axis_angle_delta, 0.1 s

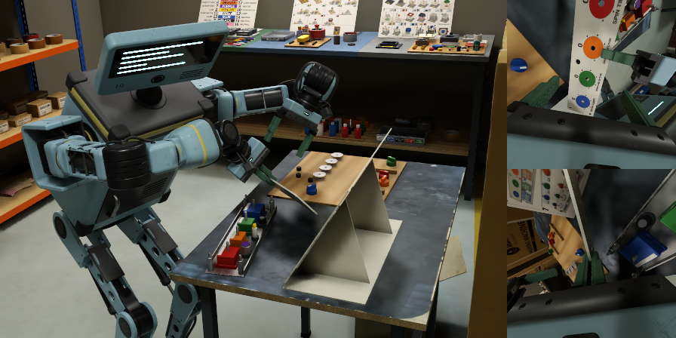R 443 163 119, 23 64 -74, -24 -70 -68, 4. L 421 252 187, -20 -51 -84, -31 -78 55, 110. Base. Camera 1480 -999 776, -64 67 -37, 74 67 -4

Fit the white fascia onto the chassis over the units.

right position: -0.4 0.4 1.9; rotation: 0.95 -0.24 -0.19 5.2; gripper: 0.0
left position: 0.0 0.0 0.0
base: 0.0 0.0 0.0
